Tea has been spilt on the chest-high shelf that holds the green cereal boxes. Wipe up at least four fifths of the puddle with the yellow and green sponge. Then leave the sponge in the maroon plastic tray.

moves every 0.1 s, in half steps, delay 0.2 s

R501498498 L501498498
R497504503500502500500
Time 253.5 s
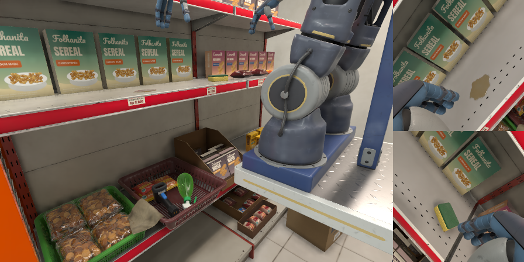C518 R570473481500600500431500572081t513490603i518589604m503590605r489590602e617433388 L486475407500600500569500428081t513510603i518411604m503411605r489410602e571433343

R490510512500504500500
R476524529500506500500
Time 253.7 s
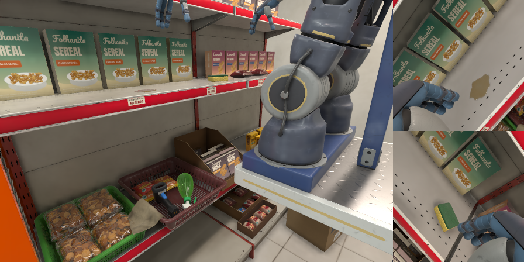C518 R570473481500600500431500572081t513490603i518589604m503590605r489590602e617433388 L486475407500600500569500428081t513510603i518411604m503411605r489410602e571433343

R457536548500512500500
R447548560500516500500
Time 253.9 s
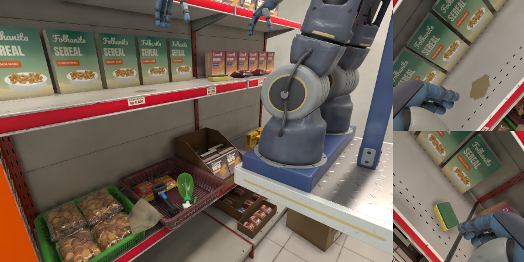C518 R568474483500600500432500573081t513490603i518589604m503590605r489590602e616433389 L486475407500600500569500428081t513510603i518411604m503411605r489410602e571433343

R442552566502516501500
R441554568502516501500
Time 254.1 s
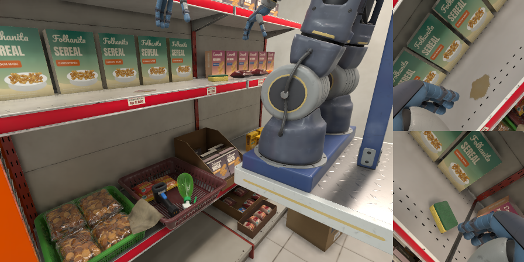C518 R563479489500600499436501577081t513490603i518589604m503590605r489590602e612432394 L486475407500600500569500428081t513510603i518411604m503411605r489410602e571433343

R441554568500516500500
R441554568500518500500
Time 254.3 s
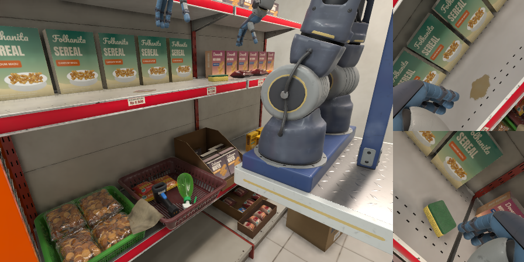C518 R556485497500600500441500580081t513490603i518589604m503590605r489590602e608430402 L486475407500600500569500428081t513510603i518411604m503411605r489410602e571433343

R441554568502518501500
R441554568502516501500
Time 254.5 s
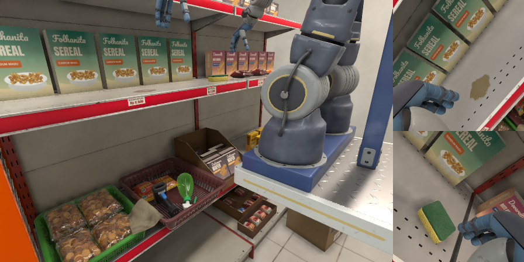C518 R550491504500600499446501584081t513490603i518589604m503590605r489590602e602430410 L486475407500600500569500428081t513510603i518411604m503411605r489410602e571433343

R441552568502516501500
R443552565503516500500
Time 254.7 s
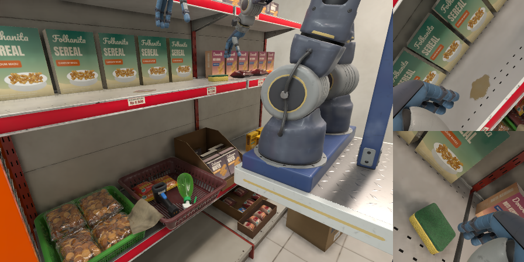C518 R543497512500600499452500587081t513490603i518589604m503590605r489590602e597431419 L486475407500600500569500428081t513510603i518411604m503411605r489410602e571433343

R446550561501516498500
R456538549500512500500
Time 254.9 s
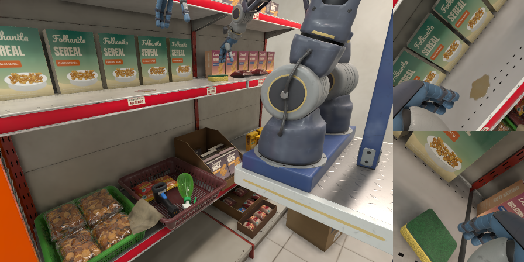C518 R536503520500600500457500590081t513490603i518589604m503590605r489590602e590433427 L486475407500600500569500428081t513510603i518411604m503411605r489410602e571433343

R473524532502508501500
R487512515502506501500
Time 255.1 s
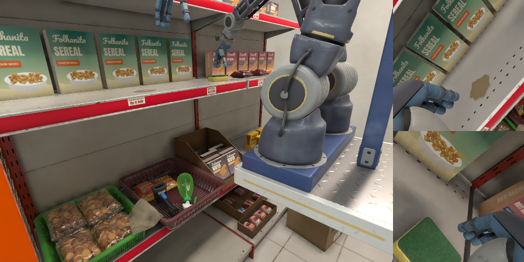C518 R530509526501600500462501592081t513490603i518589604m503590605r489590602e584437435 L486475407500600500569500428081t513510603i518411604m503411605r489410602e571433343

hold
hold
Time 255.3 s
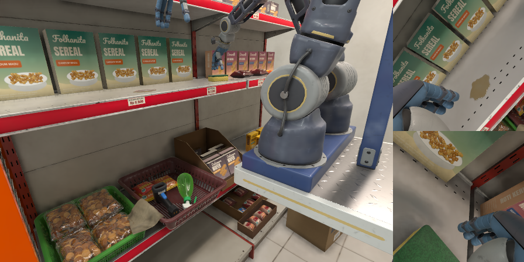C518 R528511529500600500464500593081t513490603i518589604m503590605r489590602e580439439 L486475407500600500569500428081t513510603i518411604m503411605r489410602e571433343

hold
R501498498
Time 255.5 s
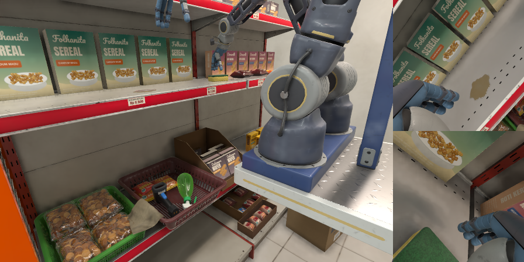C518 R528511530500600500465500594081t513490603i518589604m503590605r489590602e579440439 L486475407500600500569500428081t513510603i518411604m503411605r489410602e571433343

R501500498
R503510497
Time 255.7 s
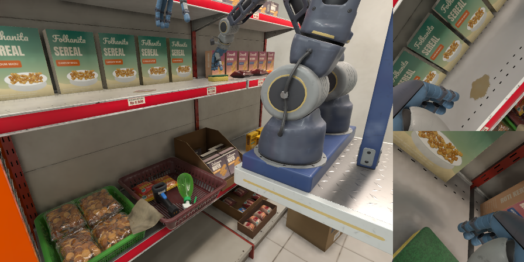C518 R528511529500600500465500594081t513490603i518589604m503590605r489590602e579440439 L486475407500600500569500428081t513510603i518411604m503411605r489410602e571433343

R503522497500498500500
R503534497
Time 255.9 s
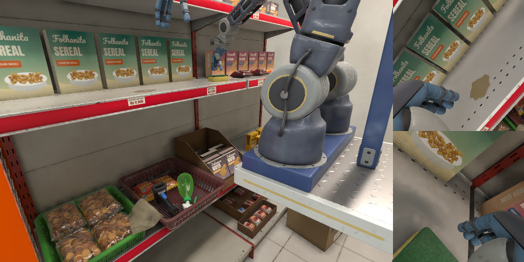C518 R528511530500600500465500594081t513490603i518589604m503590605r489590602e579440439 L486475407500600500569500428081t513510603i518411604m503411605r489410602e571433343

R503538497
R503534497
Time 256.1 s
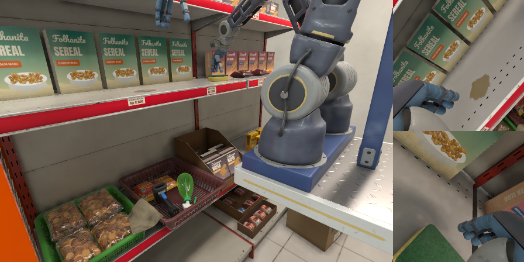C518 R528515529500600500464500593081t513490603i518589604m503590605r489590602e578440440 L486475407500600500569500428081t513510603i518411604m503411605r489410602e571433343

R503526497
R503514497
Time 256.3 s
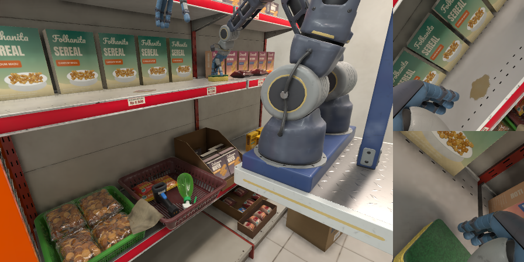C518 R528519529500600500464500593081t513490603i518589604m503590605r489590602e578441441 L486475407500600500569500428081t513510603i518411604m503411605r489410602e571433343

hold
hold
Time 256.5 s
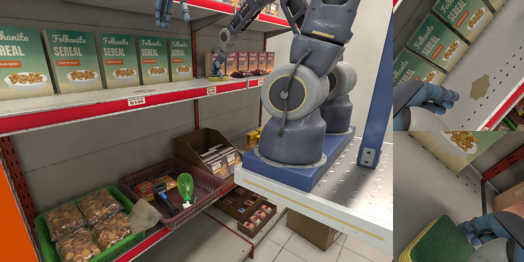C518 R528522529500600500464500593081t513490603i518589604m503590605r489590602e577441441 L486475407500600500569500428081t513510603i518411604m503411605r489410602e571433343

hold
hold
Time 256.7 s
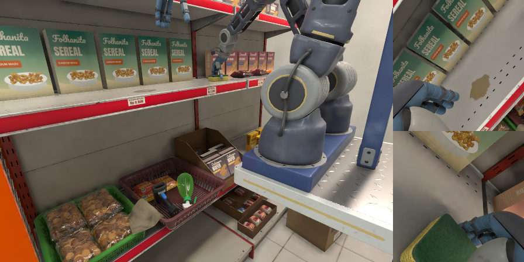C518 R528522529500600500464500593081t513490603i518589604m503590605r489590602e577441441 L486475407500600500569500428081t513510603i518411604m503411605r489410602e571433343

R503496497
R503494497
